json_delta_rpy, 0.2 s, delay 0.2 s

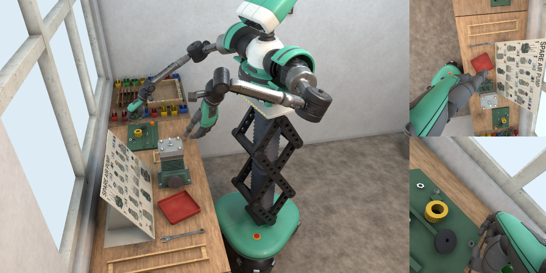R 554 -459 37, -1 1 -100, 100 -6 -1, 13, tips 17 27 106, 17 66 108, 6 43 74, -10 40 66, -21 39 60. L 501 302 450, 32 -85 -41, 8 -41 91, 10, tips 69 -88 87, 29 -109 120, 5 -116 127, -18 -110 121, -41 -93 104. Base. Camera 838 1257 1057, -31 -77 -56, -91 40 -4

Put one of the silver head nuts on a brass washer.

{"right": {"position": {"x": 0.2, "y": -0.1, "z": -10.5}}}
